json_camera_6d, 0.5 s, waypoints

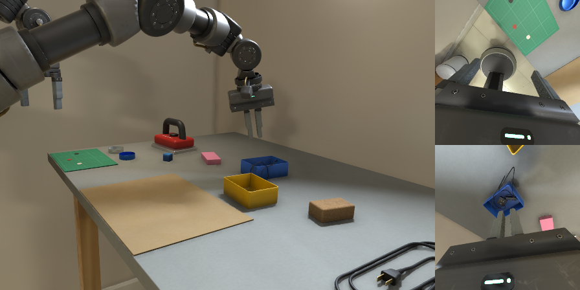R 100 -32 928, 15 92 36, -99 17 -1, 13. L -483 -114 952, -3 97 23, 93 11 -35, 110. Camera 1153, 3 -97 -23
{"right": {"position": [0.100, -0.032, 0.928], "rotation": [0.070, 0.355, -0.932, -0.986, 0.169, -0.010], "gripper": 0.013}, "left": {"position": [-0.483, -0.114, 0.952], "rotation": [0.368, -0.202, 0.907, 0.929, 0.109, -0.353], "gripper": 0.110}}

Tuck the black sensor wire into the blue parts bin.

{"right": {"position": [0.103, -0.007, 0.908], "rotation": [0.784, 0.128, -0.608, -0.614, 0.300, -0.730], "gripper": 0.028}, "left": {"position": [-0.484, -0.114, 0.952], "rotation": [0.368, -0.203, 0.907, 0.929, 0.109, -0.353], "gripper": 0.110}}
